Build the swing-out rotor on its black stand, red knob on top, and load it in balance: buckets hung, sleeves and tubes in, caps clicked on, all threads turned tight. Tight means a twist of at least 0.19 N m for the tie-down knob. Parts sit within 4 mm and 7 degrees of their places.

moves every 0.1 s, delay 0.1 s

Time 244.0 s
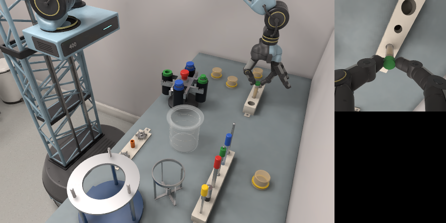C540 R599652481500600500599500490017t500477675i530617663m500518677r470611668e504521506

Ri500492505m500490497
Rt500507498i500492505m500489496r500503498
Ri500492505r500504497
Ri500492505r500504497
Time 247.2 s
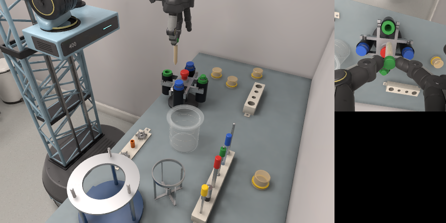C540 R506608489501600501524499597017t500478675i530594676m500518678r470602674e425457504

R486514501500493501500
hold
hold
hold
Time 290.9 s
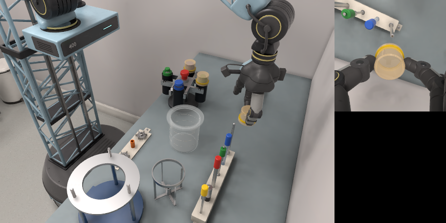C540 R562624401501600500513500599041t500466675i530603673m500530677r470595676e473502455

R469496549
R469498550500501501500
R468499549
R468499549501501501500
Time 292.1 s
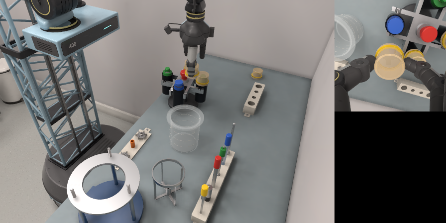C540 R522622465501600501517499599041t500466675i530603673m500530677r470595676e447467490

R470508548
R471511545
R477516534
R485518522501501501500
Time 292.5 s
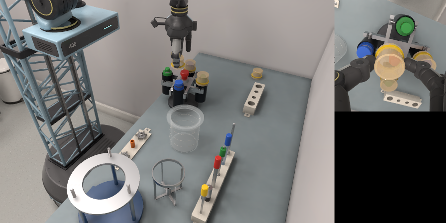C540 R510626484500600501517499598041t500466675i530603673m500530677r470595676e443464497

R494513510
hold
R499500500500500500500
R499499500
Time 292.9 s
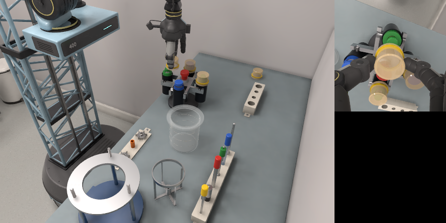C540 R508631488500600501518499598041t500466675i530603673m500530677r470595676e445465498

hold
R499500500t500530489m500456480
R492502503
R486504505500500501500t500531488m500455479
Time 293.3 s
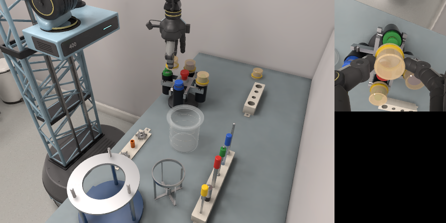C540 R507631488500600501518499598041t500466675i530603673m500530677r470595676e445465498

R486510505
R492515503
R497518501
R499516500
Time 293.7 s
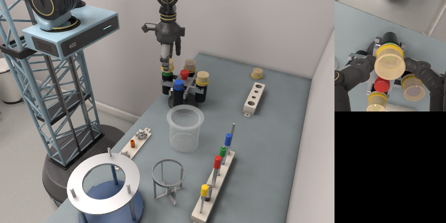C540 R503636490499600501518499598041t500466675i530603673m500530677r470595676e447466498

R499510500
hold
hold
hold
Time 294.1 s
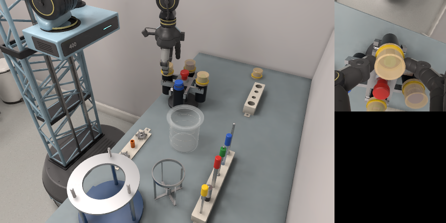C540 R503639490499600501518499598041t500466675i530603673m500530677r470595676e450467497

hold
R500502500
R500503500
R500505500
R500505500
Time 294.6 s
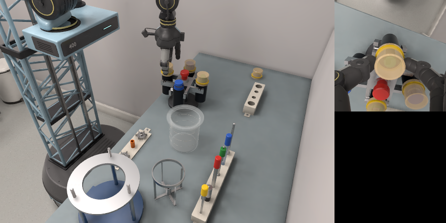C540 R503640490499600501518499598041t500466675i530603673m500530677r470595676e451468497

hold
hold
hold
hold
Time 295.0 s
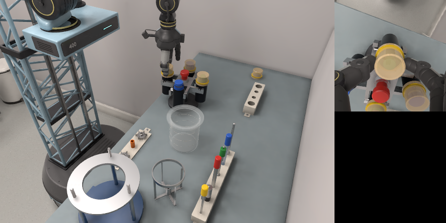C540 R503641490499600501518499598041t500466675i530603673m500530677r470595676e451468497

R500502500
R500505500
R500507500
R500508500
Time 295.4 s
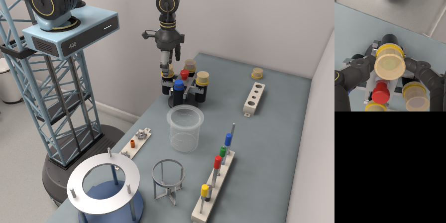C540 R503642491499600501518499598041t500466675i530603673m500530677r470595676e452469496

R500511500m500454479
R500513500t500530489
R500515500
R499515500
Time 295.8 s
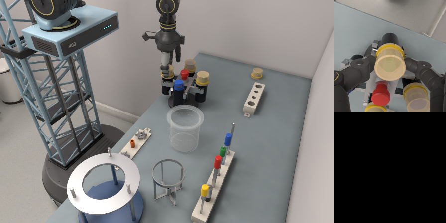C540 R503643490499600501518499598041t500467675i530603673m500530677r470595676e454469496

R498515500
R498514500
R498507500
R499500500
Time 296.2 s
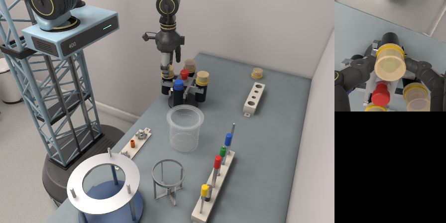C540 R503643490500600501519499598040t500467674i530603673m500531676r470595676e454470496

R499494500
R499488500
R500489500
hold
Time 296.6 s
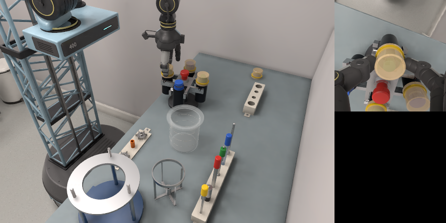C540 R503641490499600501519499598041t500467674i530603673m500531677r470595676e451468496

hold
hold
hold
hold
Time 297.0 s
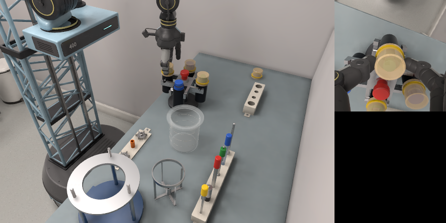C540 R503640490499600501518499598041t500467675i530603673m500531677r470595676e450468497

R499504499501500500500
R498509499
R499508499501500500500
hold
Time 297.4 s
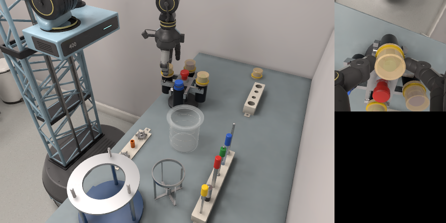C540 R502642490499600502518498598041t500467675i530603673m500531677r470595676e452469495

hold
hold
hold
hold
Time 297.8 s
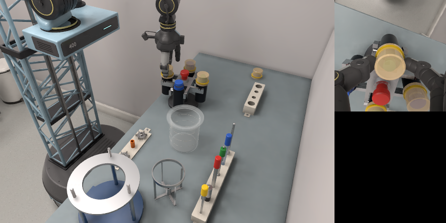C540 R502642490499600502518498598041t500467675i530603673m500531677r470595676e452469495

Rt500529490m500456480
Rt500514496i500502499m500477493
Rt500499500i500501500m500499500
Rm500501500
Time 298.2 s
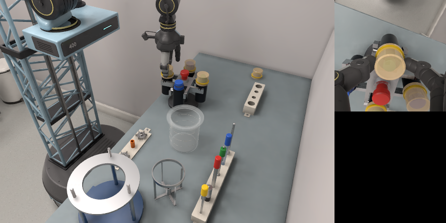C540 R502642490499600502518498598041t500466675i530603673m500531677r470595676e452469495

hold
Rt500500499i500499501
R500497500t500499500i500501499m500501500r500504498
R500485500500501500500t500495500i500505497m500506500r500507497e487492506
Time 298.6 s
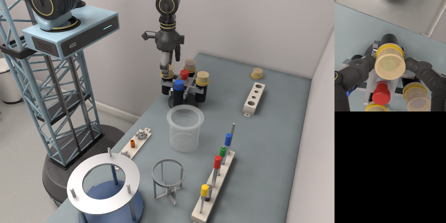C540 R502642490499600502518498598046t500464675i530604673m500533678r470595676e452469495

R502471501500502500500t500491501i500513491m500510500r500516491e476486510
R513463506500508500500i500516488m500508500r500516490e476486514
R527465511500514500500t500495501m500504500r500516489e486491516
R542478517500517500500t500499500i500509493r500515489
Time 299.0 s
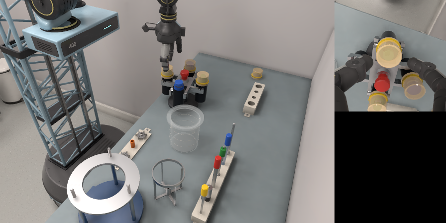C540 R504632491500600503523498597060t500458675i530613667m500541678r470608669e445464498

R551491521500517500500i500509493r500511492
R555501522500518501500i500509492
R555505522499518500500i500505495r500503497
R554509522499518500500i500503497
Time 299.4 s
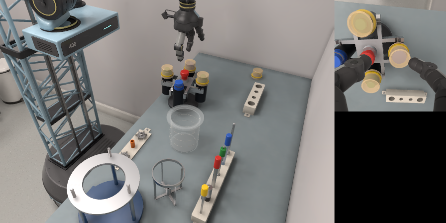C540 R524627499500600503547498588062t500456675i530621660m500542678r470623658e451467504

R553510522500517499500r500501499
R554512522500517499500
R553513522500518499500
R553514522500518499500e535529523
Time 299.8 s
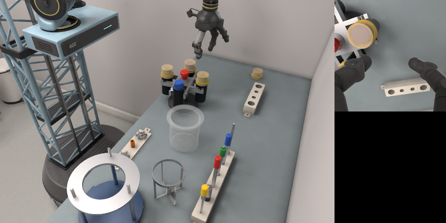C540 R546630507500600502567499574062t500456675i530624657m500542678r470625657e467477510

R553514522500518499500e534531524
R554513521499517499500
R553513521499517499500
R553515521500517499500
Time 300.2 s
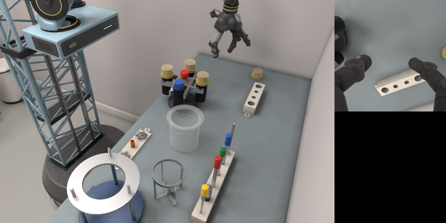C540 R568636517500600501584500554062t500456675i530624657m500542678r470625657e481490520

R553516521500518499500
R553517521499518499500
R552518521499518499500
R550521520500517499500
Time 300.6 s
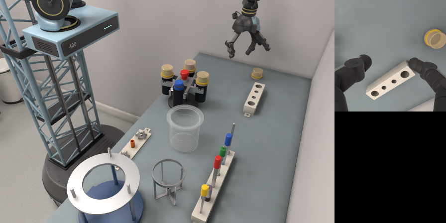C540 R590642525500600501595500531062t500456675i530624657m500542678r470625657e495507528

R548523518500517499500
R544528517500516499500e525557503
R540531516500516498500e524557494
R530532510500514498500e520550491
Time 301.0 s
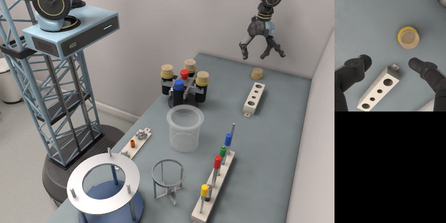C540 R610652534499600500600501507062t500456675i530624657m500542678r470625657e506530532

R519530505500511499500
R509521502500507499500
R503510499
hold
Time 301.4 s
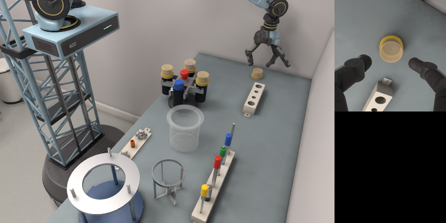C540 R619664537500600500599500490062t500456675i530624657m500542678r470625657e513549531

hold
hold
R500500500
R500502501
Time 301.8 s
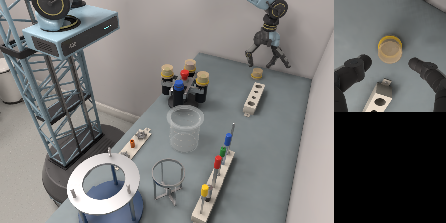C540 R619664537500600500599500490062t500456675i530624657m500542678r470625657e512548531

R501512503
R501522505
R500527503
R500522501t500502500m500498500
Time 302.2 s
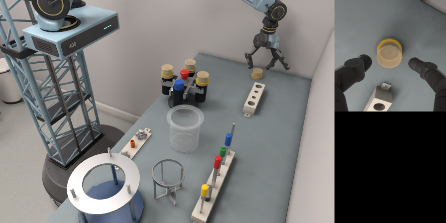C540 R619668538500600500600500490062t500456675i530624657m500542678r470625657e513552531

R500513499t500504500m500495500
R500506500
Rt500505500m500495500
Rt500504500m500495500
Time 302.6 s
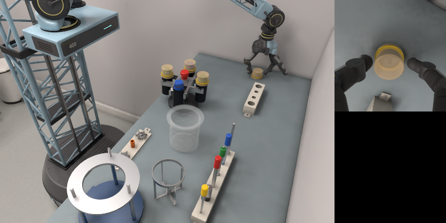C540 R619675538500600500600500490056t500459675i530624657m500538678r470625657e514557531

Rt500504500m500495500
Rt500504500m500495500
Rt500504500m500495500
Rt500504500m500495500
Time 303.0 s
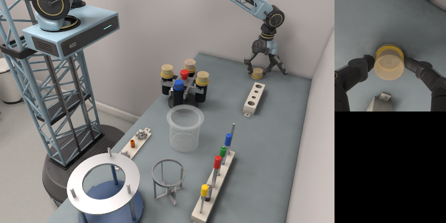C540 R619675538500600500600500490047t500463676i530624657m500533678r470625657e514557531

Rt500507498i500498502m500489497r500498502
Rt500517495i500494505m500473491r500494505
R500495499t500527491i500493506m500460482r500493506
R499482499500501500500t500527491i500492506m500459482r500492506
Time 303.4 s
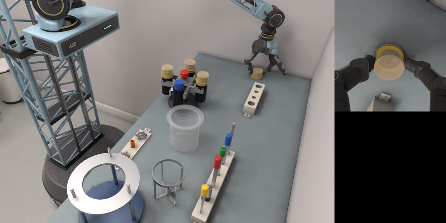C540 R619675538500600500600500490042t500465675i530621660m500530678r470621660e514556531

R499467499t500529490i500492506m500458481r500492506
R497453498500503500500i500492506r500492506
R494446496500504500500i500492505r500492505
R488444492500504500500i500492505r500492505
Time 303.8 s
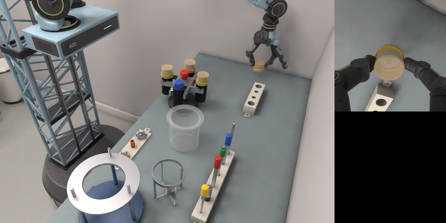C540 R619661538501600500599499487041t500466675i530612667m500530677r470612667e512547531

R483447488500504500500i500492505r500492505
R477451483500504501500i500492505r500492505
R471456478500505501500i500492505r500492505
R465463474500505501500i500493503r500493504
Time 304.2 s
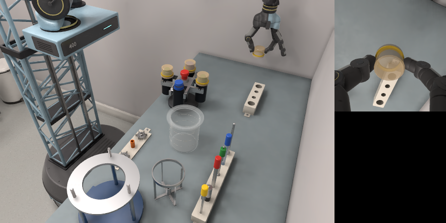C540 R611639532501600500598499481041t500466675i530602673m500530677r470603673e505526530

R461470471500504501500
R458477470500504501500
R456483468500504501500i500498501e472459492
R454489467500504501500e473464491
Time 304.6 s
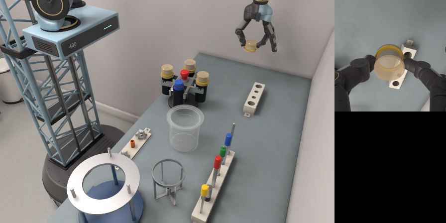C540 R595628521502600500597499475041t500466675i530596675m500530677r470597676e494505525

R454494466500504501500
R454497466499505501500
R454498466499505501500
R454499467500504501500
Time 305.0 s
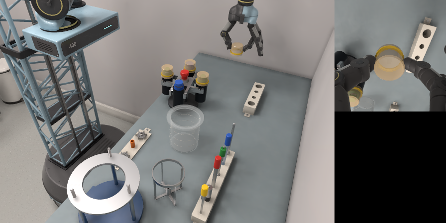C540 R576625507501600500595499469041t500466675i530595676m500530677r470597676e482491520

R454500466500504501500
R454500465500504501500
R454500466500504501500
R454500466500504501500
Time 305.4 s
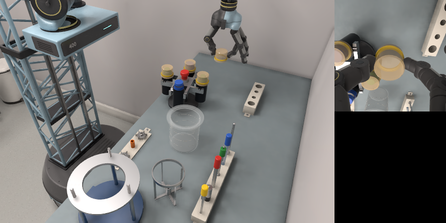C540 R557625493501600500593499463041t500466675i530595676m500530677r470597676e472481514

R454500466500505501500
R454500467500505501500
R455501467499504500500
R454502466499504500500
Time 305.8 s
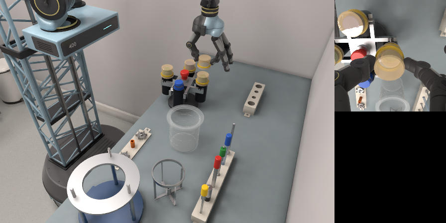C540 R538626479501600500590499457041t500466675i530595676m500530677r470597676e462474508

R454503466500504501500
R455504466500504501500
R459507469500504501500
R468509477500504501500
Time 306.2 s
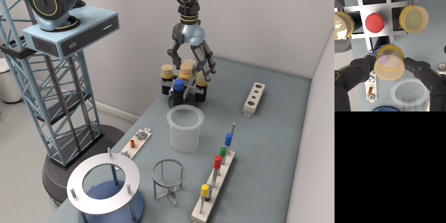C540 R519627465501600499588499452041t500466675i530595676m500530677r470597676e454469501

R479510485e499501495
R490507492e502501500
hold
hold
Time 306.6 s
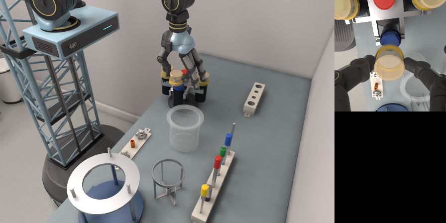C540 R511631460501600500587499450041t500466675i530595676m500530677r470597676e452469498

hold
R505502507t500529489m500457480r500499500
R509505514501500499500t500530489m500455479
R509511514
R505515508r500498500
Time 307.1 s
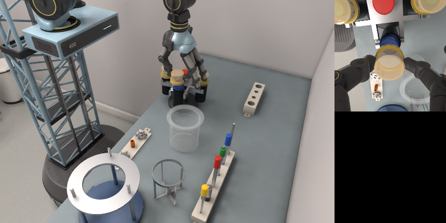C540 R513631462501600500587499450041t500466675i530595676m500530677r470596676e454469499

R502518503
R500517501
R500510500
hold
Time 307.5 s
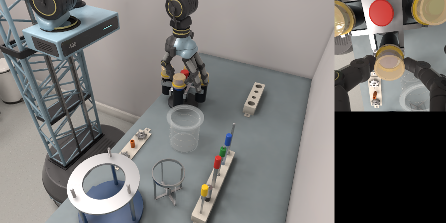C540 R515638465501600500587499450041t500466675i530595676m500530677r470594676e459472498

R500499500
hold
hold
R500501500
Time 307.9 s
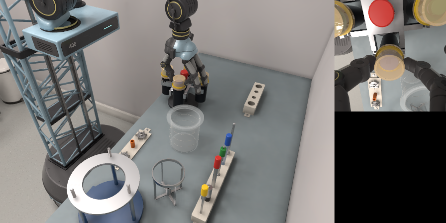C540 R514639465501600500587499450041t500466675i530595676m500530677r470594676e459473498

hold
R499502500
R499503500
R500505500
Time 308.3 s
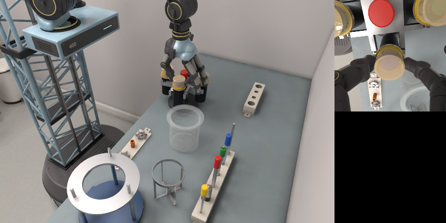C540 R514640465501600500587499450041t500466675i530595676m500530677r470594676e460473497

R501505500
hold
hold
R499500500
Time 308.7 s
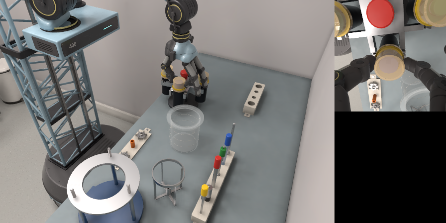C540 R514641465501600500587499450041t500466675i530595676m500530677r470594676e461474497

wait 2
R500502500
R500504500
R500507500t500531489
R500508500
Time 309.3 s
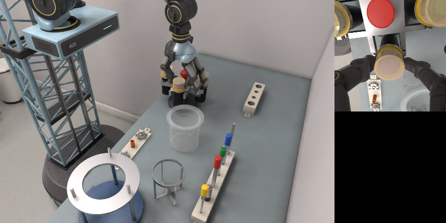C540 R514642465501600500587499450040t500466675i530595676m500530677r470594676e461474496

R500511500t500530489
R500514499
R500515499
R500516499
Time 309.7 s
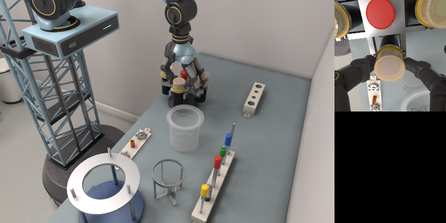C540 R514643465501600500587499450040t500467674i530595676m500530677r470594676e462475496

R500516500
R500515500
R500508499
R499501499
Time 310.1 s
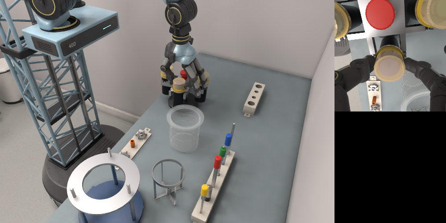C540 R515643465501600501587499450040t500467674i530595676m500530676r470594676e462475496

R499494499
R499489500
R500490500
R500494500
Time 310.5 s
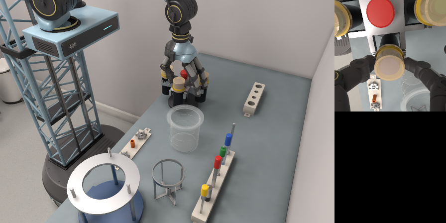C540 R514641464501600500587499450040t500466674i530595676m500530677r470594676e460474497

hold
hold
hold
hold
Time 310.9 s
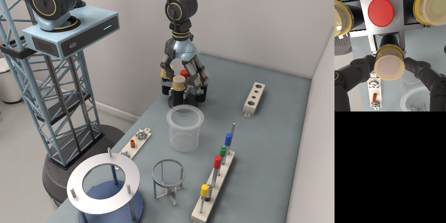C540 R514640464501600500587499450040t500466674i530595676m500530677r470594676e460473497

R499505501
R499509502
R499508501
hold
